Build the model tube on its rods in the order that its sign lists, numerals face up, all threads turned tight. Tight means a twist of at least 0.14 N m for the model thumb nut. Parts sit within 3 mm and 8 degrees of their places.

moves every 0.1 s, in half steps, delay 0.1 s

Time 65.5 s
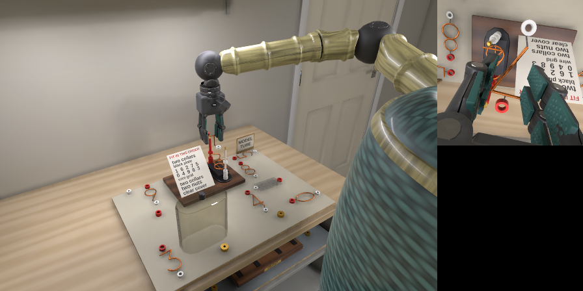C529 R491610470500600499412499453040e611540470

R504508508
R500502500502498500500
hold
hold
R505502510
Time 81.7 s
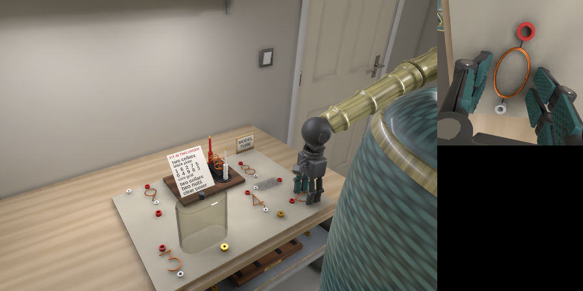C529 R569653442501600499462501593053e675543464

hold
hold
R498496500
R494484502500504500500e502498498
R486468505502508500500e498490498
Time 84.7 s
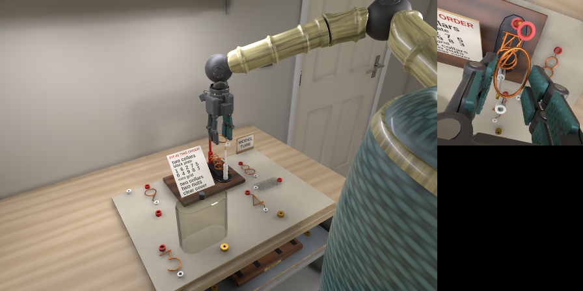C529 R496614473501600499585500553042e611521464

R494514500
R500516500
R500516500e500510504
R498516498e500514506
R500518498
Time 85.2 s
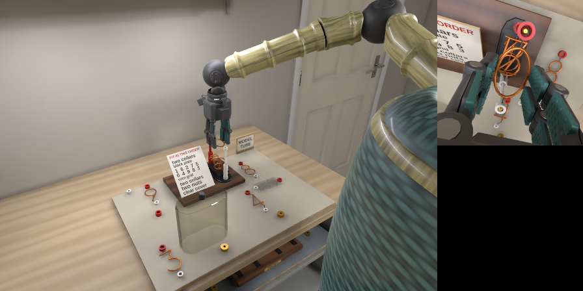C529 R495618473500600499585500553042e610524465

R500522500
R500530500
R500538500
R500542500e494524508
R500542500e494526508
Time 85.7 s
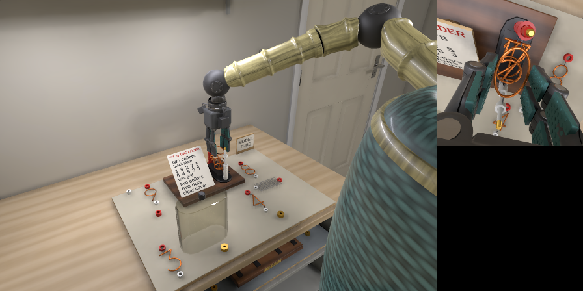C529 R495627473500600499585500553042e608528467

R500536500e496520506
R500524500
hold
hold
R500502500500500500510
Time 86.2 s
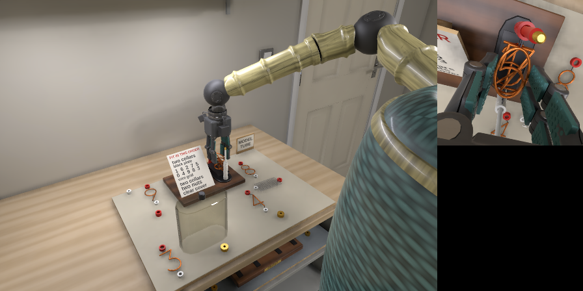C529 R495633473500600499585500553042e607531467

R500502500500500500508
hold
hold
R500494498
R500482498
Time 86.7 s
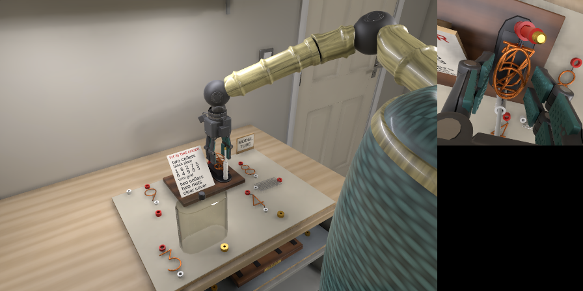C529 R496633473500600499585500553050e607531467

R500464500
R500440500e510474493
R502422496e517468491
R513424485e523458487
R524440467e531460488
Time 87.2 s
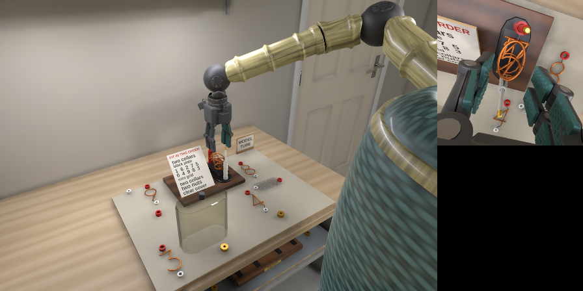C529 R497617471500600499585500553050e611523465

R543460447500502500500e545464491
R560478430500504500500e555466491
R563504426e549476493
R556530431498502498500e538492498
R550562441498504498500e524510505
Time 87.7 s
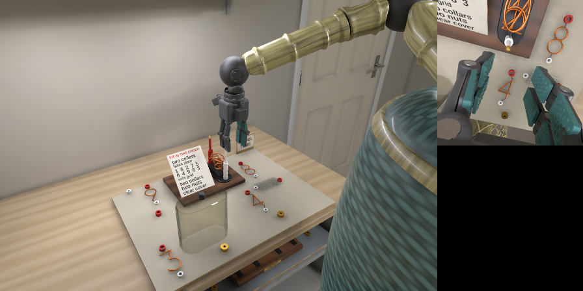C529 R511614454500600500586500551050e624515463

R543584449e511520509
R543592449498502500500e505528512
R541590448498502500500e503532514
R537584454e497530512
R533574460500502500500e493526510
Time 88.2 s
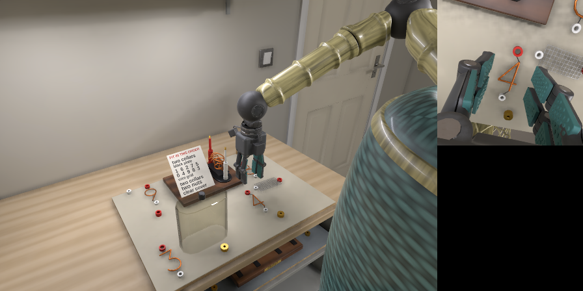C529 R523638441500600499587500549050e625522466

R526554470e496520508
R517534479
R507516490
R500504498
R500500500
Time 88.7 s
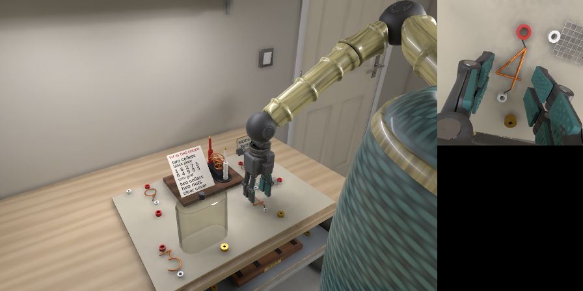C529 R527646436500600499588500548050e624525467

hold
R500502500
R500512500
R500524500498502498500
R500526500
R500524500500500500500e494518506
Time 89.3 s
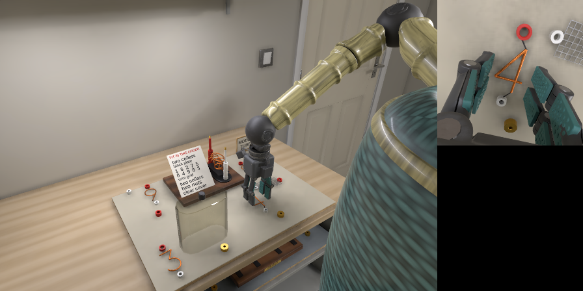C529 R527650436501600498588500547050e622527468

R500518498e498516506
R500514498
hold
R498502500
hold
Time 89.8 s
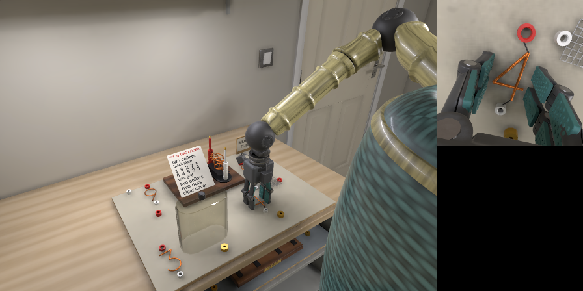C529 R527654436501600499588500548050e622530469

hold
R500498500500500500482
hold
hold
hold
R500498500
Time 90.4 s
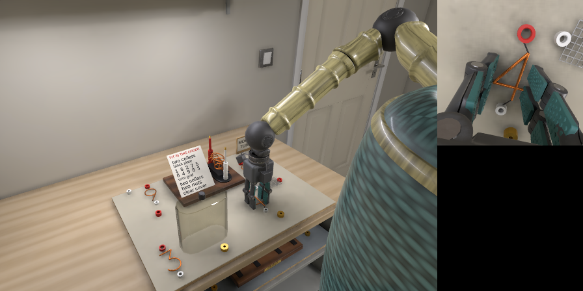C529 R527653436501600499588500548040e622529469

R498484500
R496462504
R487436511e517470489
R481416519e519466487
R474404526500498500500e517460485
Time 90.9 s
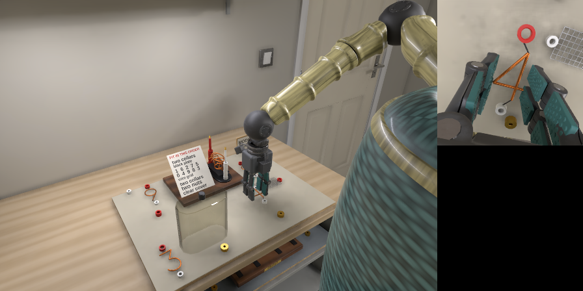C529 R524641439501600499588500548040e625523466

R470396532e515456483
R470394530500498500500e511460483
R468396532e505462482
R464414538500498500500e495474488
R457436545500496500500e480488493
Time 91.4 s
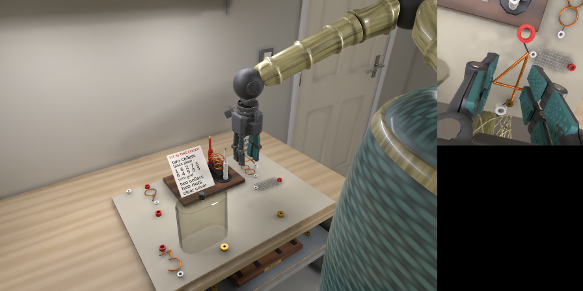C529 R516613448500600499587500550040e627513462

R442468559e462506502
R431492574502496500500e443520507
R429508574502496500500e437528508
R436516566502496500500e443530509
R453518549e457528507
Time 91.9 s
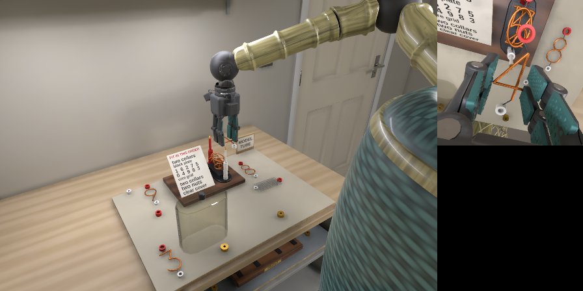C529 R499610466501600498585500553040e614518463

R470514532502498502500
R487508515
R496502502
hold
hold
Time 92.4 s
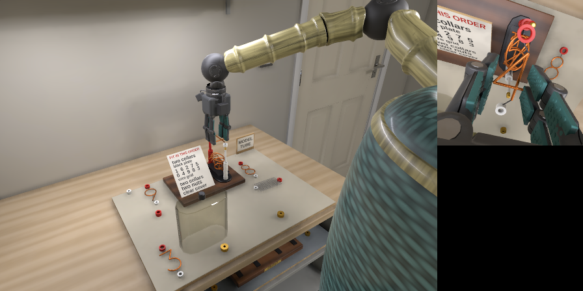C529 R495612470500600499584500554040e610521464

R499506510
R501510520500502500500
R501512518
R501514510
R500514502502500500500
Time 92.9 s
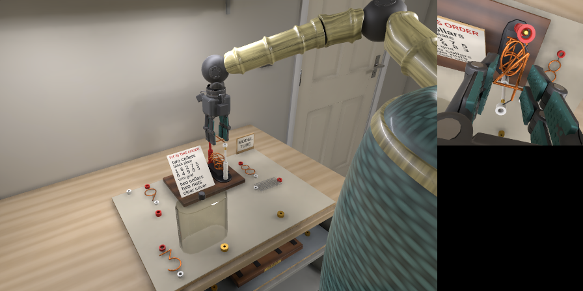C529 R495615473500600499585501553040e609522465

R500514498
R500516498
R500516500e500516506
R500516500e500514506
R500520500e498510504
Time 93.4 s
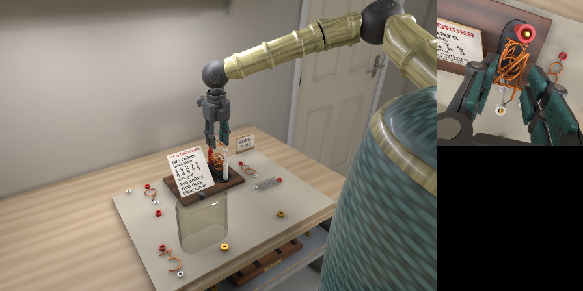C529 R495619473500600499585500553040e609524465

R500526500e494512504
R500532498e494516504
R500536500e494518506
R500536500e494518506
R500528500e494514504
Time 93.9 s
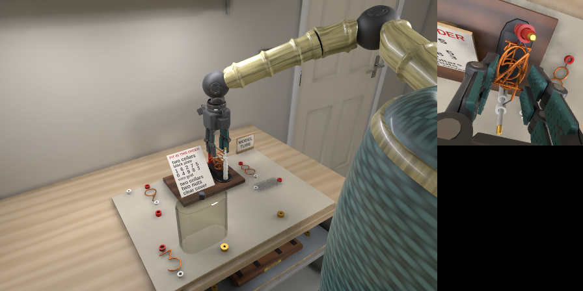C529 R495628473500600499585500553040e607529467

R500520500e496510502
R500510500
hold
hold
R500502498500500500510
R500502498500500500507
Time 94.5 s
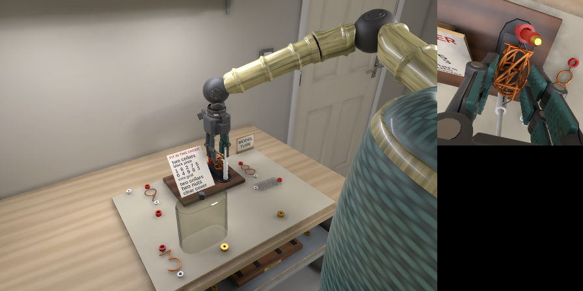C529 R495631473500600499585500553040e607530467

hold
hold
R498488500
R500472500
R498452500e508478495
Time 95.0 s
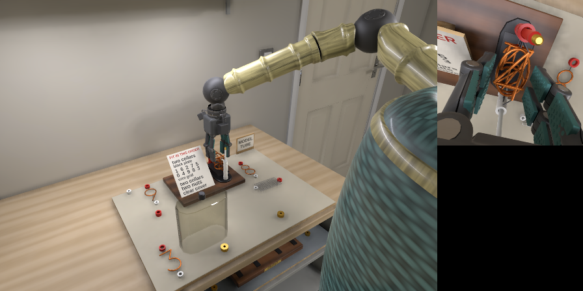C529 R495629473500600499585500553047e607528466

R498434498e508472493
R486434493e497472490
R469450484e477480489
R443474474e451488485
R418490463500502500500e425502483
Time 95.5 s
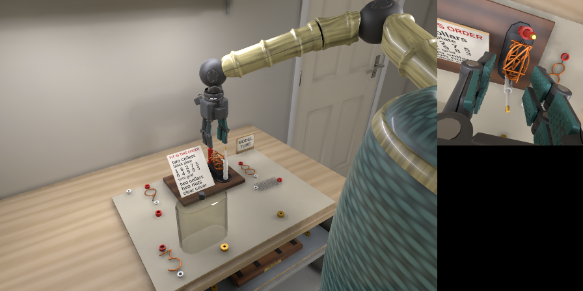C529 R490615471500600500585500553047e603522463

R405496456e409506478
R399498452500502500500e401510474
R397498452500504500500e402512470
R397500452e402516466
R399502452e406518462
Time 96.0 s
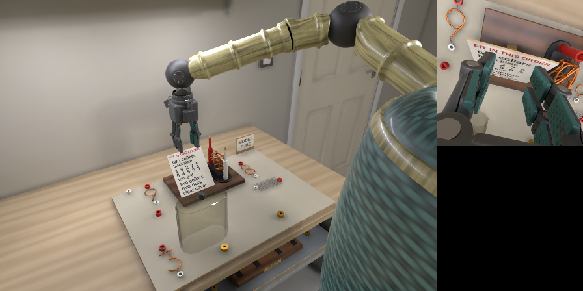C529 R464614459501600499586500551047e577525456

R401504452500502502500e408522460
R416516461e420526465
R438536470e437532474
R459564481e455542485
R477590491e466552496
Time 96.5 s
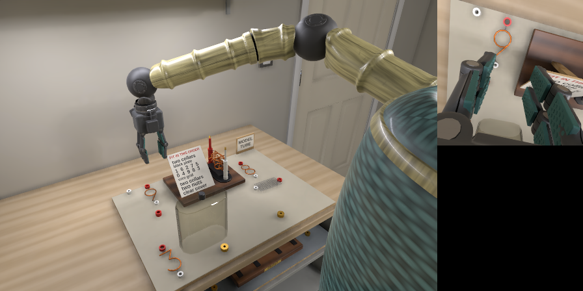C529 R441620448501600499587500550047e557534447

R486602495502502500500e476558501
R492598496
R496580496
R496556496500500502500
R498530500
